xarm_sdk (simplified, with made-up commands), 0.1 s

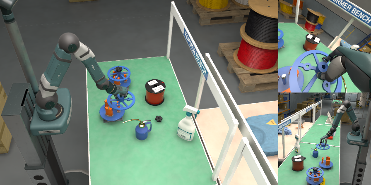R 449 215 1138, -3 20 -98, 98 18 0, 20, tips 15 22 124, 15 70 125, 6 45 63. Base. Camera 471 -1064 2420, 5 72 -70, 100 -7 0
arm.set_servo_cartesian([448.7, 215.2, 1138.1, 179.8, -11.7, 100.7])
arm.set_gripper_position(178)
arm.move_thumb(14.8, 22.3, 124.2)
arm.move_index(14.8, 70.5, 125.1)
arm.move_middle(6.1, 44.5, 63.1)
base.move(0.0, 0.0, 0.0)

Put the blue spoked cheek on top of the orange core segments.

arm.set_servo_cartesian([411.0, 261.8, 1115.4, 179.8, -11.7, 108.0])
arm.set_gripper_position(46)
arm.move_thumb(15.1, 35.3, 121.3)
arm.move_index(16.4, 58.7, 122.4)
arm.move_middle(6.1, 44.6, 63.1)
base.move(0.2, 0.0, 0.0)
